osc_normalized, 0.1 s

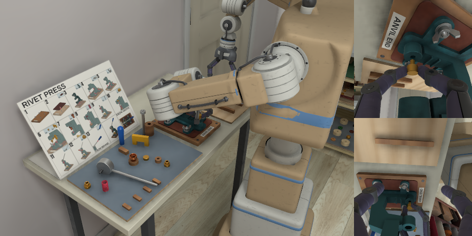R 318 -201 166, 3 17 -98, -99 17 0, 89, tips 0 -53 146, 0 53 146. L 348 -54 82, 19 -54 -82, 94 35 -1, 12, tips 0 14 146, 0 -15 146. Base. Camera -95 1025 853, 37 -74 -56, -89 -45 0

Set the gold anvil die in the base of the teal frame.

[0.000, 0.000, 0.000, 0.000, 0.000, 0.000, -0.42, 0.000, 0.000, 0.000, 0.000, 0.000, 0.000, 0.001, 0.004, -0.003, 0.008, -0.010, -0.001, 0.99, 0.000, 0.000, 0.000, 0.000, 0.000, 0.000, 0.000, 0.000, 0.000]
